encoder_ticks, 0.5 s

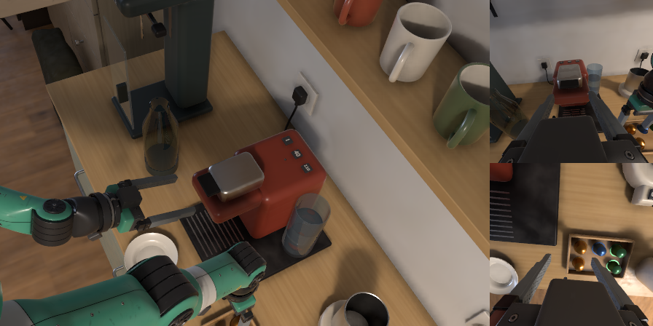R joints -12 39 16 0 -55 12, 380 -117 72, 0 0 -100, 0 -100 0, 80. L joints -44 -17 104 -63 -47 73, 354 78 261, 93 0 -36, 0 -100 0, 68. Torso joints 607. Base. Camera 135 -366 1146, 35 43 -83, 87 -49 11
1908,2488,2233,2048,1423,2188,80,1549,1854,3233,1326,1518,2880,68,607,0,0,2048

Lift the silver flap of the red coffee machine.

1908,2488,2233,2048,1423,2188,80,1647,1920,3151,1354,1613,2834,68,607,0,0,2048
